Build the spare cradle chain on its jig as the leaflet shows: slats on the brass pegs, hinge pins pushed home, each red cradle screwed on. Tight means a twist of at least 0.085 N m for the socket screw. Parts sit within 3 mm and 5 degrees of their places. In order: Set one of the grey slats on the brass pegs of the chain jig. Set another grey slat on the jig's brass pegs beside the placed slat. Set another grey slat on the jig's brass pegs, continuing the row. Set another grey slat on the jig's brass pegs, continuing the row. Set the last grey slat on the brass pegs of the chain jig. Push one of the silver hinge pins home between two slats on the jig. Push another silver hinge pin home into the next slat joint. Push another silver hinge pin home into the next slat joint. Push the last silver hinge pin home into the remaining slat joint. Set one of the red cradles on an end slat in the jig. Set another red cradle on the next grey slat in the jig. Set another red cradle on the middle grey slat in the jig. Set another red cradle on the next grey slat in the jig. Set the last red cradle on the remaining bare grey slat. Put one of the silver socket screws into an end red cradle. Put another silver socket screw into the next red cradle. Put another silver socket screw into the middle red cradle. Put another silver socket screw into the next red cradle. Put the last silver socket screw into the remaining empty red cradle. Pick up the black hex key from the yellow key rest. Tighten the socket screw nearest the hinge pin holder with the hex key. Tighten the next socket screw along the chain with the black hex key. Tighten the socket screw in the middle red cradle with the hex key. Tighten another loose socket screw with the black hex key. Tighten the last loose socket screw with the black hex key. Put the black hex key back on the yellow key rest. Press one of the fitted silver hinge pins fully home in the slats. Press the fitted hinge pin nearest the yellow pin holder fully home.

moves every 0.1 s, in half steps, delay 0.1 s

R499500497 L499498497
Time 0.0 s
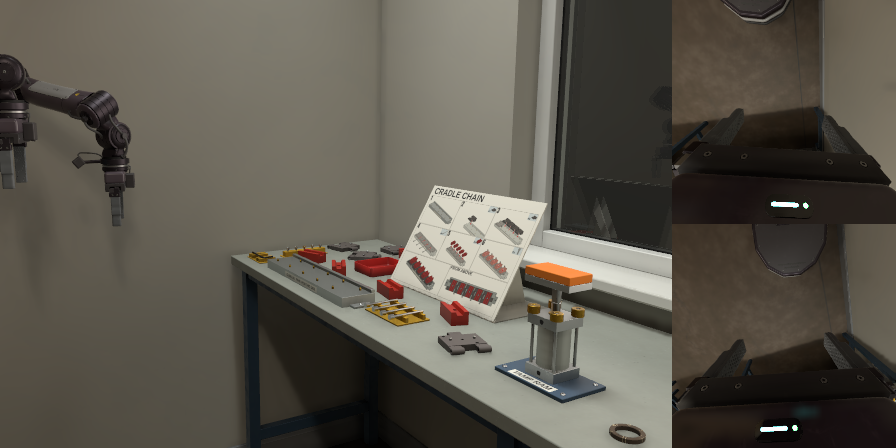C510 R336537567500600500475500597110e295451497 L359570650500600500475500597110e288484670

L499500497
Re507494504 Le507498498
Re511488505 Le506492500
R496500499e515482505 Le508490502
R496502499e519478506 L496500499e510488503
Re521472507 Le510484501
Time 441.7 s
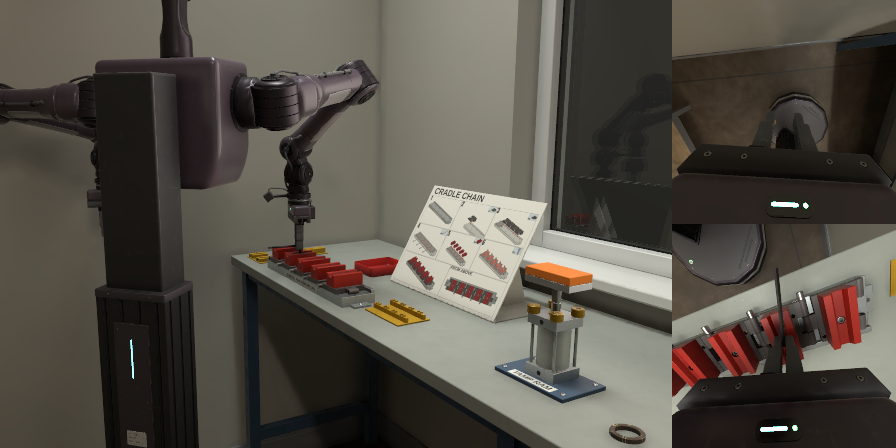C510 R472598697500600500478500597004e510483652 L340587690500600500596500530026e285496646

hold
R501500498502544501500
R500500500502588501500
R502500501500602500500
R503500499500604500500
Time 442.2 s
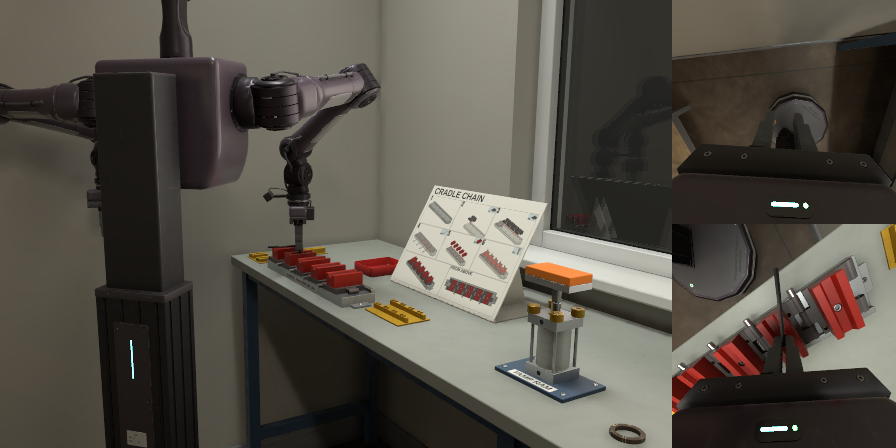C510 R472599697500600500510500600004e512485652 L340587690500600500596500530026e285496646

R503500499502606501500
R503500499502604501500
R503500499500604500500
R503500499500604500500
R503500497500604500500e505522497
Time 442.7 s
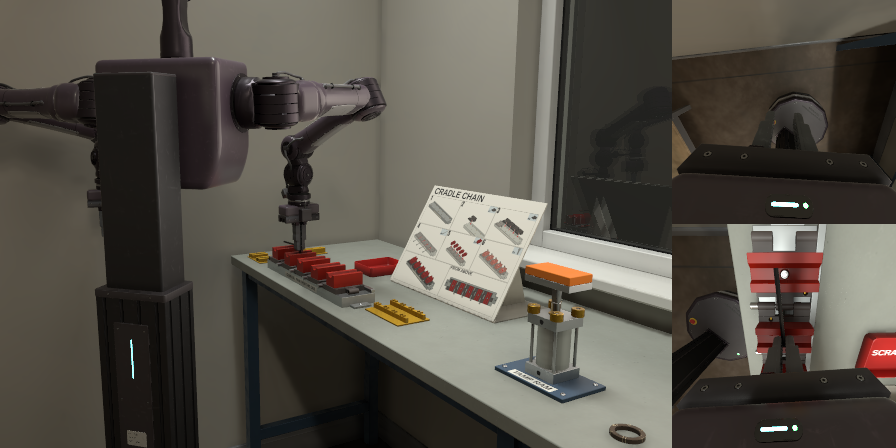C510 R472599698501600501589499546004e516494650 L340587690500600500596500530026e285496646

R503500497502604501500
R503500497500604500500
R503500497500604500500
R501500496500604500500
R501500496502604501500e501516498
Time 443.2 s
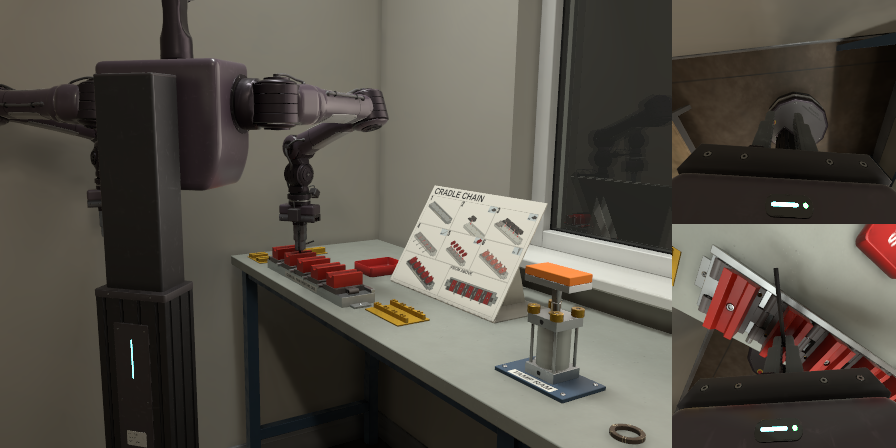C510 R473599698501600500587499450004e517500648 L340587690500600500595500530026e285496646

R502500494502604501500
R501500496499604502500
R499500496499604502500e497506501
R499500496500604500500
R499500496500604500500e496492505
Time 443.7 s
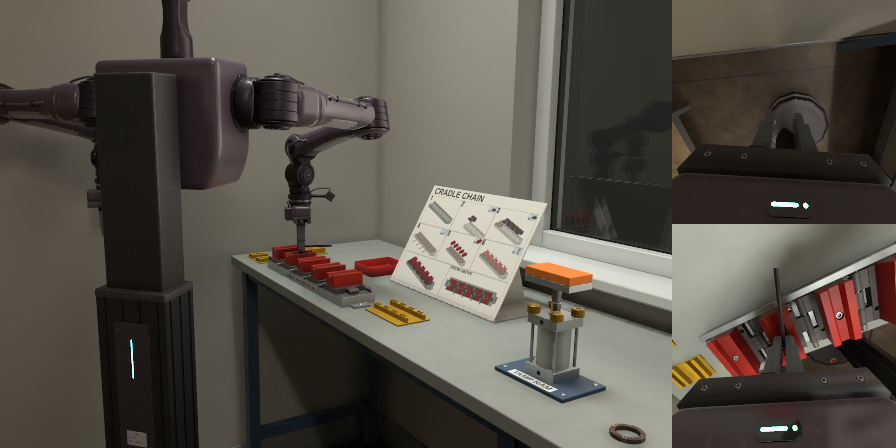C510 R473599697501600500505500400004e518504646 L340586690500600500596500530026e285496646

R499500496499604502500
R499500496502604501500e500504500
R499500496502606501500e500502500
R499500497499604502500
R499500497499604502500e497498503
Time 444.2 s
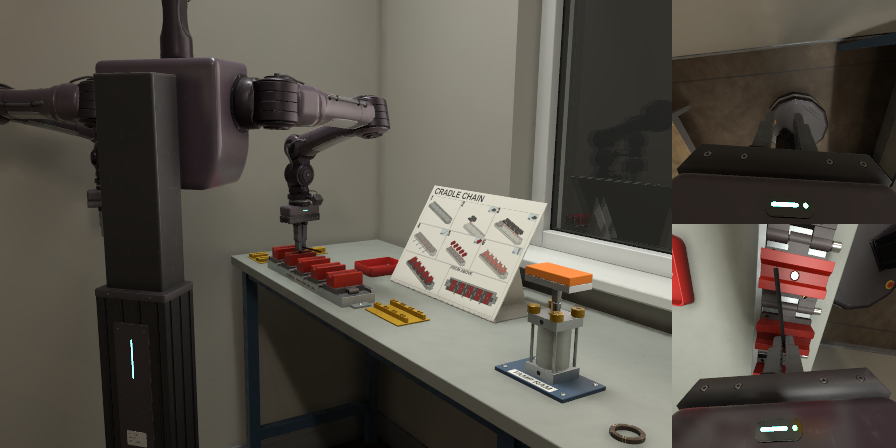C510 R473599697501600500419500441004e519504646 L340587689500600500596500530026e285496646

R499500497500604500500
R499500497500600500500e501508498
R499500497502578501500
R501498498502552501500
R501492498500526500500
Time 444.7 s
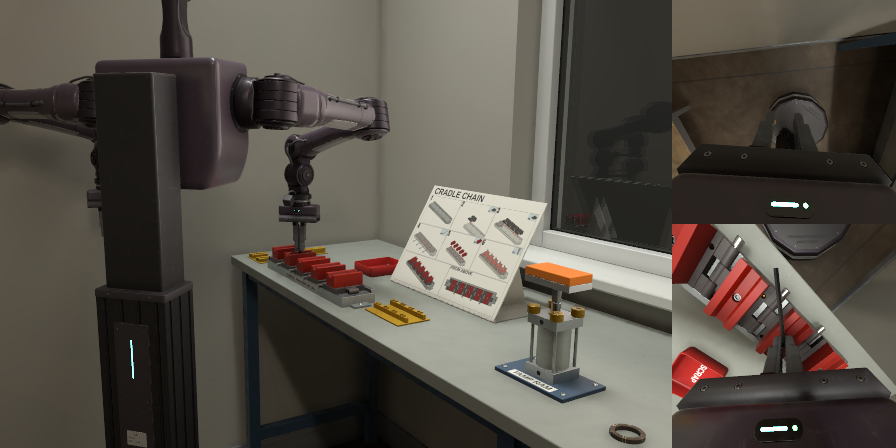C510 R472599697500600499404500528004e519505646 L339587690500600500596500530026e285496646

R501486498500500500500
R501488498500456500500
R503494497500416500500
R503498497500400500500e496480507
R503500499500396500500
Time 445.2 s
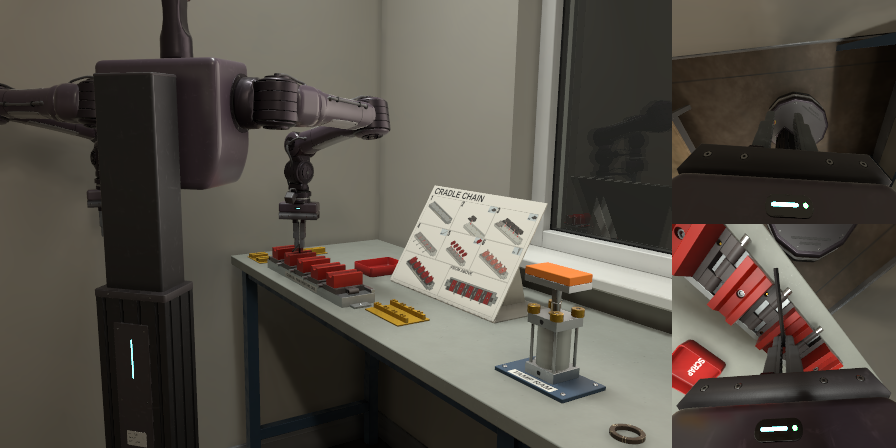C510 R472597697500600499400500507004e519504646 L339587690500600500596500530026e285496646

R503500499500396500500e493474508
R504498499500396500500
R504498499500396500500
R503500499500396500500
R501498498500396500500e491478510
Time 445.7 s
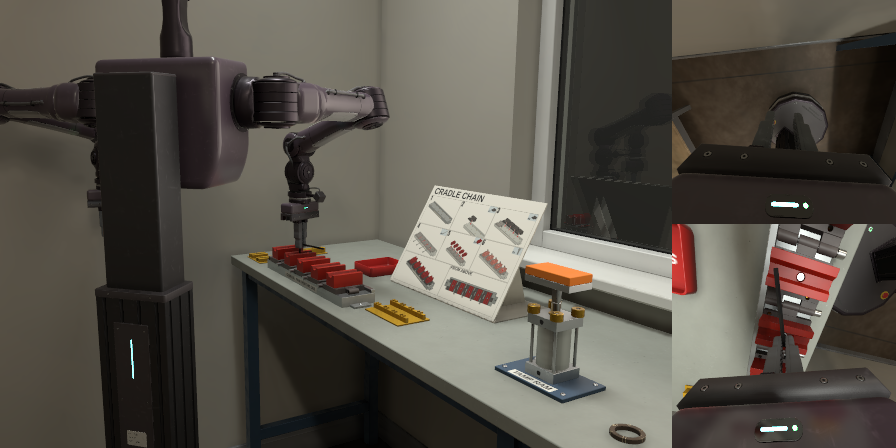C510 R473597697500600499440500420004e518498648 L340587690500600500596500530026e285496646

R501498498500396500500
R502498501500396500500
R502500501500396500500
R500500500499396502500
R500498500499396502500
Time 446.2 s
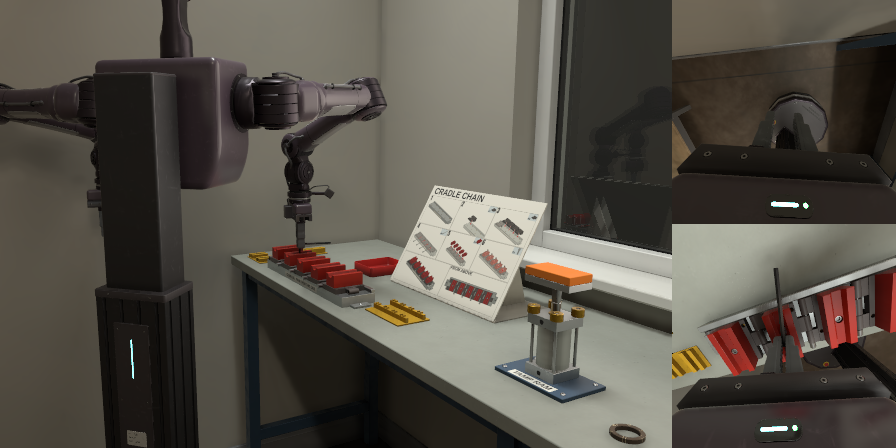C510 R473597697501600499534499406004e516492649 L340587690500600500596500530026e285496646

R501498498502396501500
R498498499502396501500e484472510
R499500497500396500500
R499498497500396500500
R499498497500394500500e492492504
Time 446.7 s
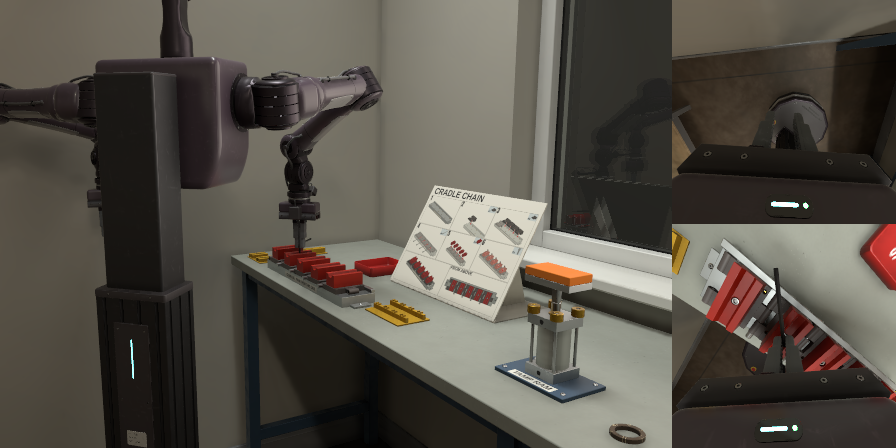C510 R472597698501600500597499478004e512485651 L340587690500600500596500530026e285496646

R501498498500396500500e503504499
R501500496499396502500
R499500496499396502500e499506502
R499498497502396501500
R501500496502396501500e497500501
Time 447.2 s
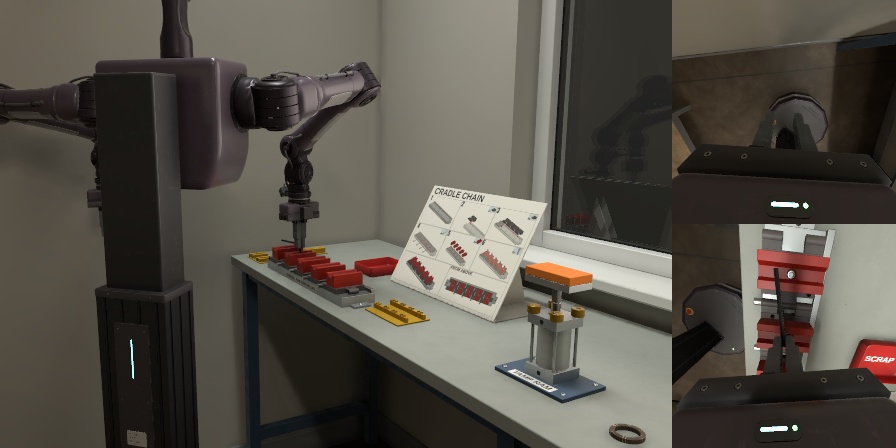C510 R472597698500600500571500570004e512484651 L340586690500600500596500530026e285496646

R499498496500396500500e499508502
R500500494500400500500
R501500496500422500500
R501498496500448500500
R501498496500474500500
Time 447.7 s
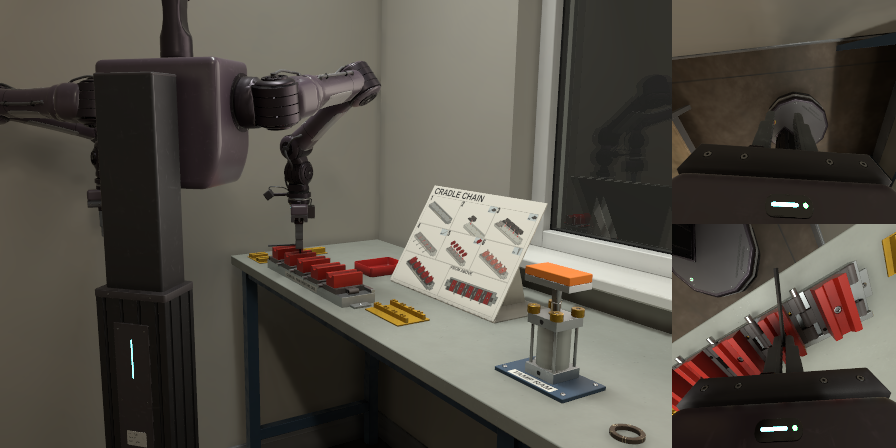C510 R472598697499600500489500599004e511483652 L340587690500600500596500530026e285496646

hold
hold
R503500499
hold
R501502498
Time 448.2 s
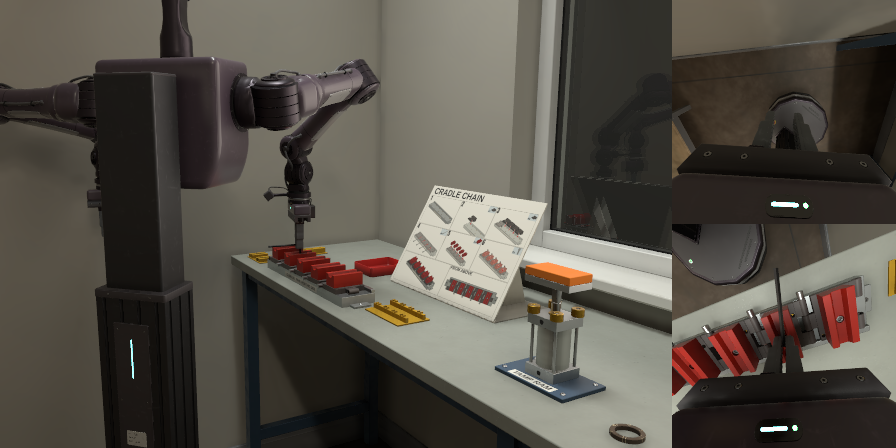C510 R472598697499600500477500597004e511482652 L340587690500600500596500530026e285496646

R501504498
R501506496
R501506496
hold
hold
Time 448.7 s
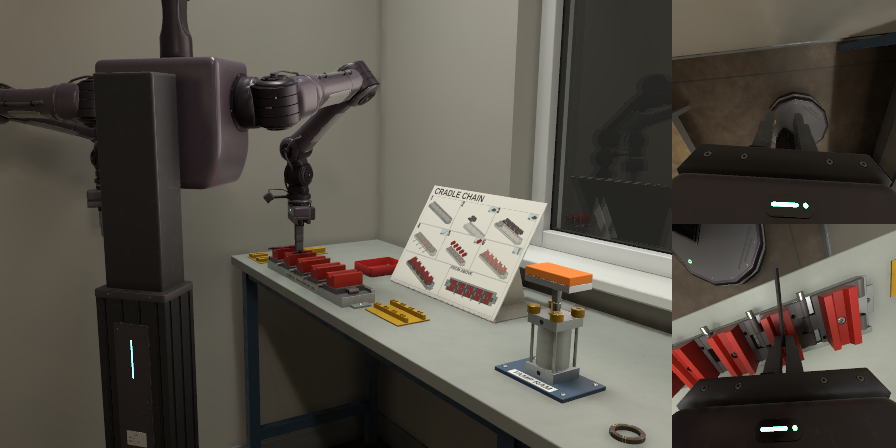C510 R472599697499600500477500597004e511483652 L339587689500600500596500530026e285496646

R503500499500546500500
R502498501500590500500
R502498501500606500500
R502498501502608501500
R503498499502608501500
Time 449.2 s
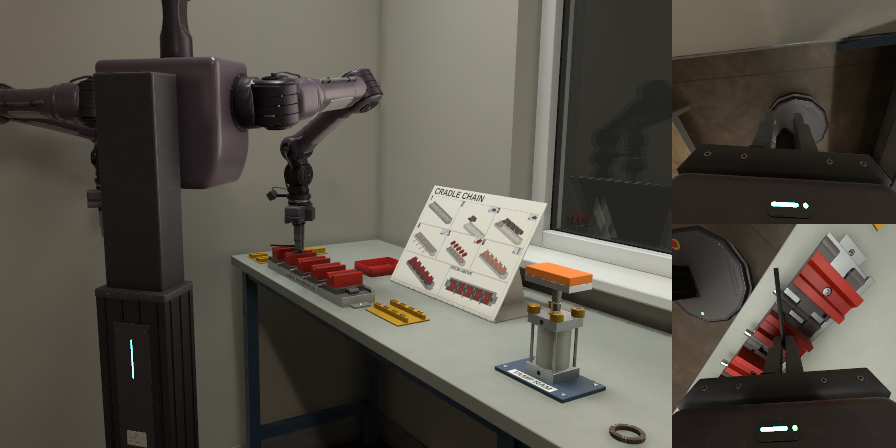C510 R472599698500600500541500591004e513488651 L340587690500600500596500530026e285496646

R503498499500608500500
R503498499500608500500
R503498499500606500500e505520497
R503498497500606500500
R503498497500608500500
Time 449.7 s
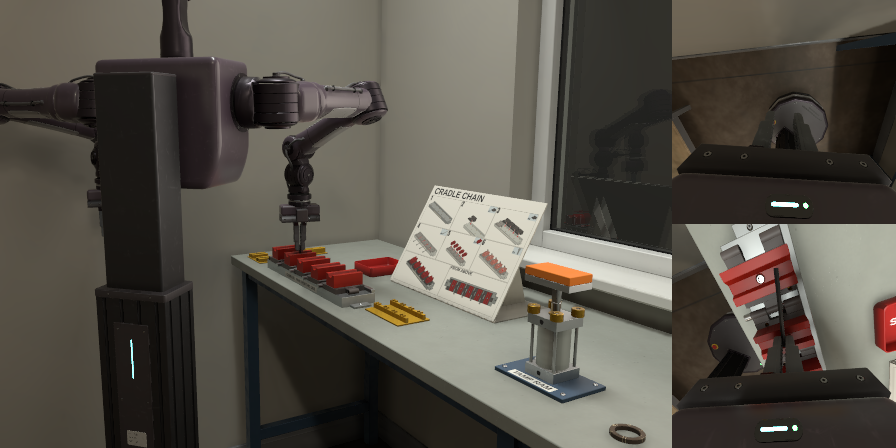C510 R472599698500600501599500513004e516495649 L340587690500600500596500530026e285496646

R503498497500608500500
R503498497500606500500
R503498497500606500500e501518498
R501498496500608500500
R502498494500608500500
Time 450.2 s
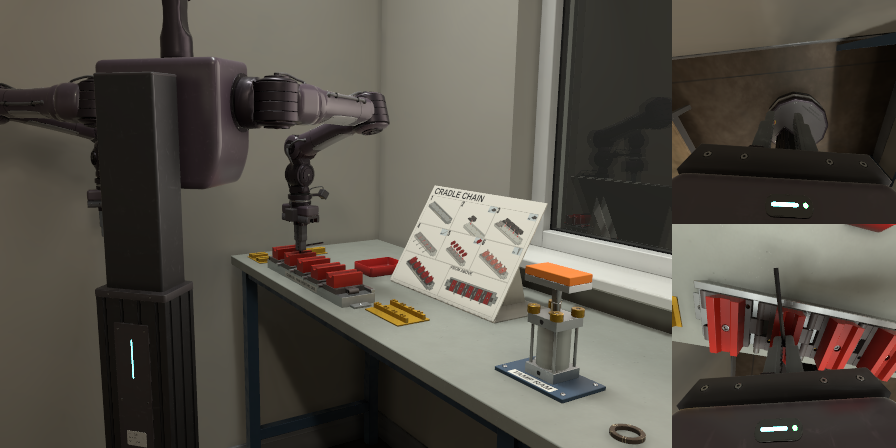C510 R473599698500600500562500422004e518501647 L340587689500600500596500530026e285496646

R502500494500608500500e501510498
R502500494500608500500e497500503
R499498496500606500500e497502503
R499498496500608500500e497500503
R499498496500608500500
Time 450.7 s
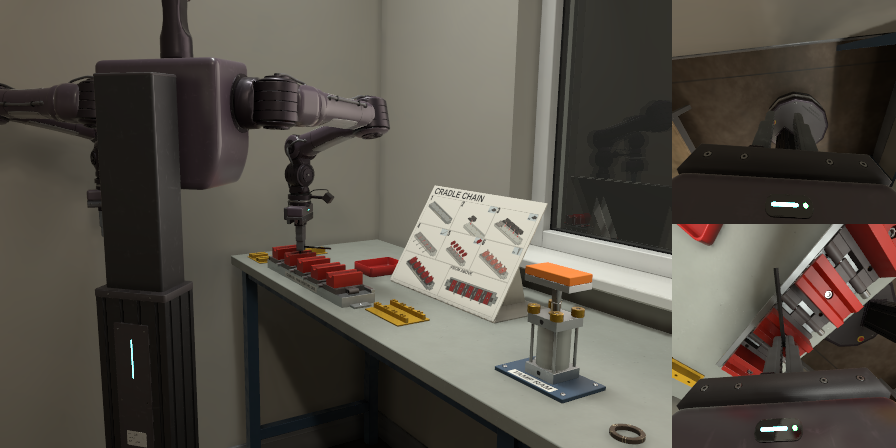C510 R473599697501600500465500406004e519504646 L340587689500600500596500530026e285496646

R499498496500608500500e497498503
R499500496502608501500e499494502
R499500497502606501500
R499498497499604502500e497502503
R499500497499582502500
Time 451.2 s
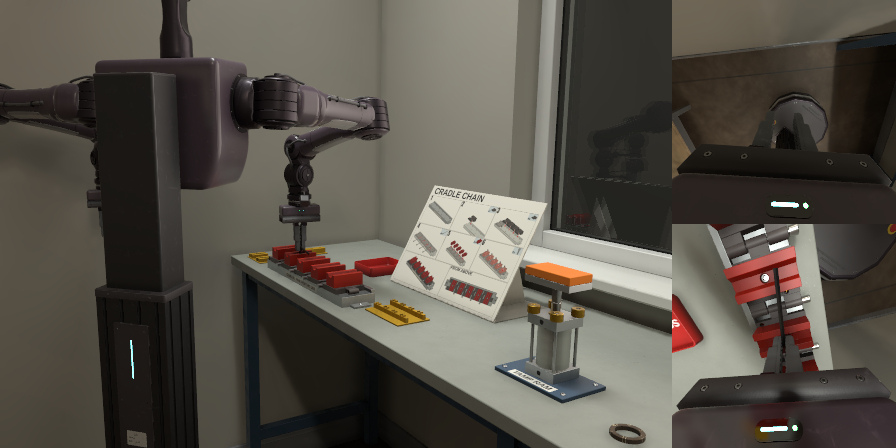C510 R472599697500600499402500480004e519505646 L339587689500600500596500530026e285496646

R501500498502554501500
R501500498502528501500
hold
hold
R501500498500492500500
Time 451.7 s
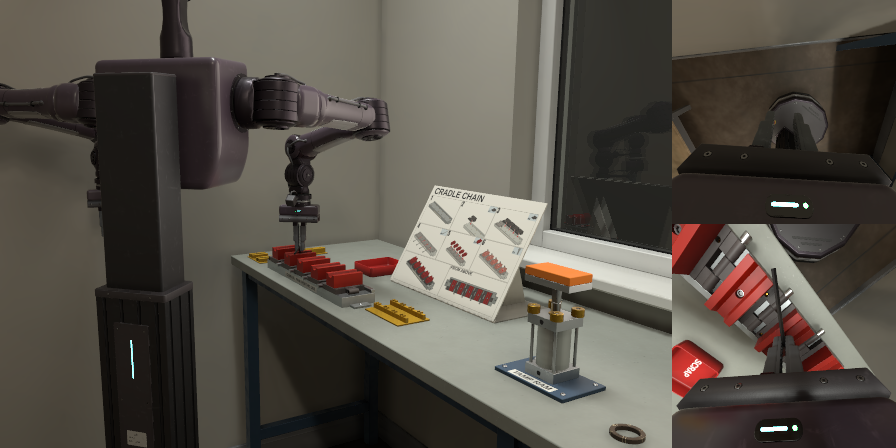C510 R472599697499600499401500515004e519505646 L340587689500600500596500530026e285496646

R501496498500486500500
R501486498502488501500e499486504
R501472498e501472503
R501460496e501460504
R501458496e499456504
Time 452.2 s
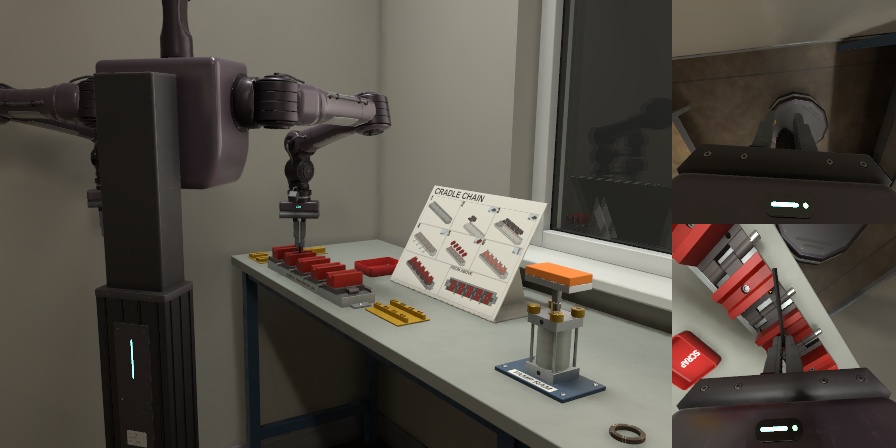C510 R472596697499600500400499507004e519502646 L340587690500600500596500530026e285496646

R500466500500492500500e494456506
R499476504500478500500e486456512
R496486505500456500500e483464514
R496488507500434500500e481470515
R493494508500418500500e481478515
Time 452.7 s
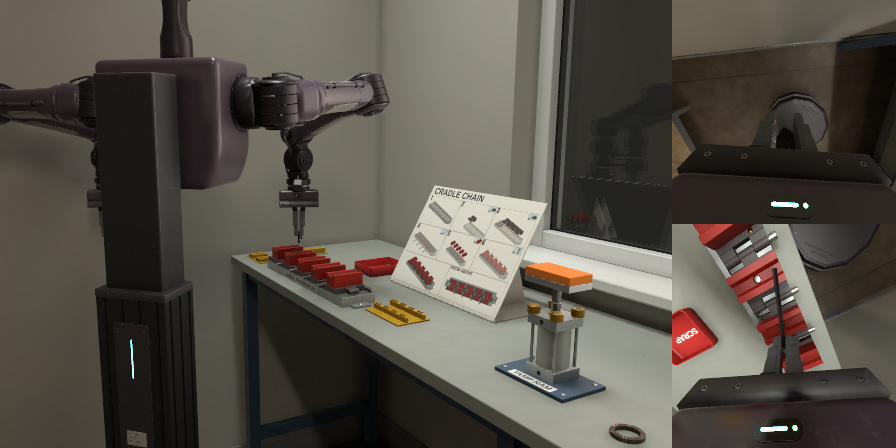C510 R471588698499600500402499482004e518490647 L340587690500600500596500530026e285496646

R493498510500410500500e481484515
R495498511500406500500e483492514
R494498513501406503500e484488512
R493500510501404503500
R493498510502402501500
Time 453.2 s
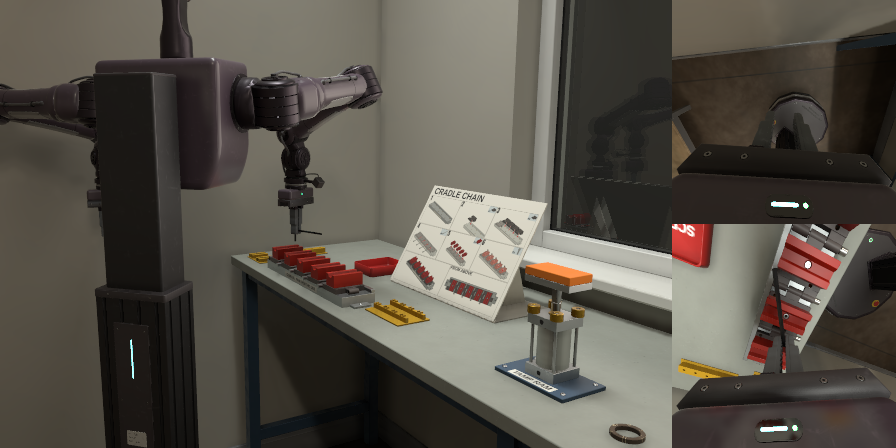C510 R469588702499600499450499413004e513485651 L340587690500600500595500530026e285496646

R493498510500402500500
R493498510500404500500e472480516
R494498513502404501500e471472514
R494498513502402501500e475486513
R493498510500402500500e482498511
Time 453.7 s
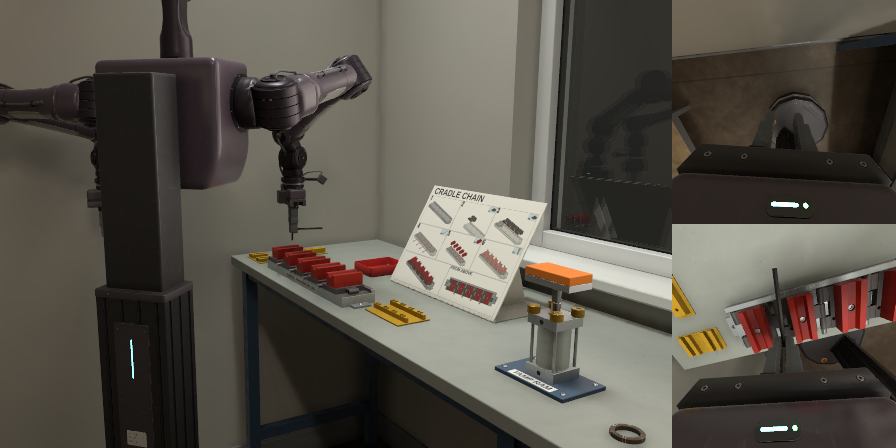C510 R467588706500600499540499408004e506479654 L339587690500600500596500530026e285496646

R493498510500404500500e484504512
R493498510502404501500e484502510
R493500510501404503500e484502510
R494498513500402500500e484508512
R493498510500402500500e484508512
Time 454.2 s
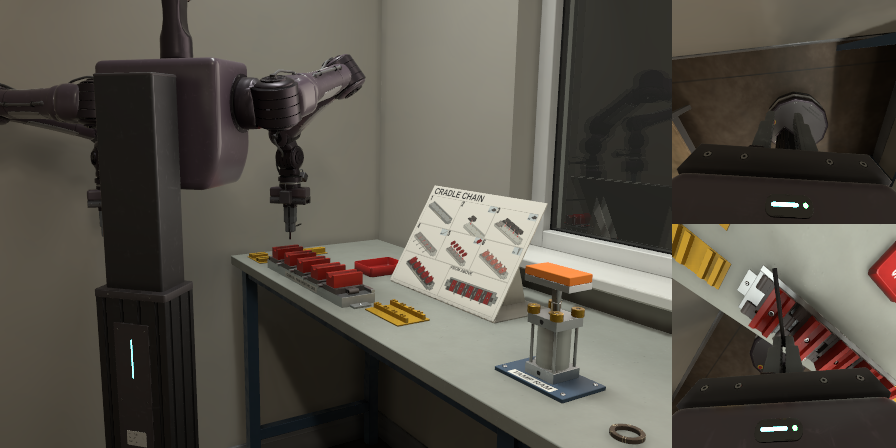C510 R465588709500600499595500468004e502479657 L340587690500600500596500530026e285496646

R493500510502404501500e484504510
R495500511502406501500e482498509
R495500511500410500500e482502509
R495502509500416500500e489514509
R494510506500426500500e489516509
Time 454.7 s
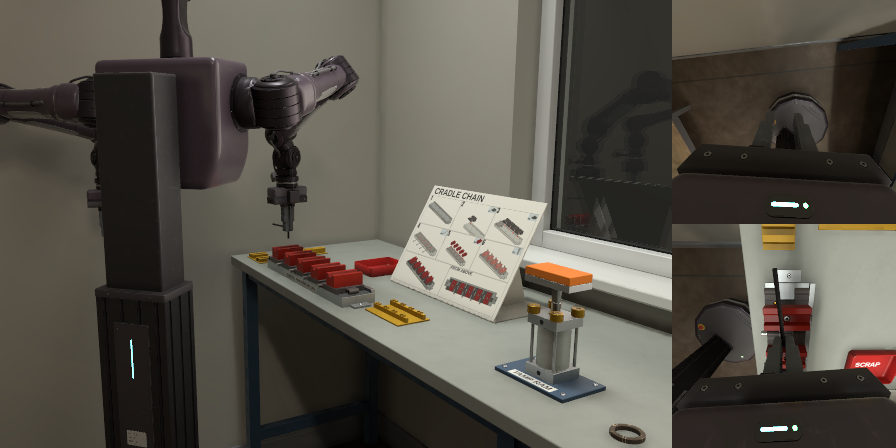C510 R462588713501600499579500561004e498479659 L340587689500600500596500530026e285496646

R496514505500442500500e484510510
R497518501500466500500e489512507
R500518500e496518505
R503512497e499516504
hold
